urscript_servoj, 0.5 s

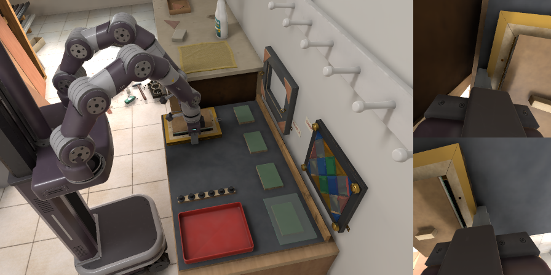R joints -19 37 24 86 -2 33 29, 463 -58 34, -1 -2 -100, -16 -99 2, 0. L joints -14 34 29 89 -39 26 39, 496 142 36, 18 24 -95, -16 -95 -27, 0. Torso joints 635. Base. Camera 264 -912 923, 20 68 -71, 94 -33 -5
servoj([-0.3237, 0.6499, 0.4268, 1.5090, -0.0291, 0.5673, 0.5110]) # right
rq_move(255) # right
servoj([-0.2508, 0.5961, 0.5010, 1.5477, -0.6757, 0.4616, 0.6730]) # left
rq_move(255) # left
set_torso([0.635])
set_base([0.000, 0.000, 0.0000])

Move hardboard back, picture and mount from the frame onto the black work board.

servoj([-0.3059, 0.5935, 0.4210, 1.5438, -0.0128, 0.5838, 0.4797]) # right
servoj([-0.2294, 0.5463, 0.4514, 1.5946, -0.5834, 0.4890, 0.5510]) # left
set_base([0.000, 0.000, -0.0001])
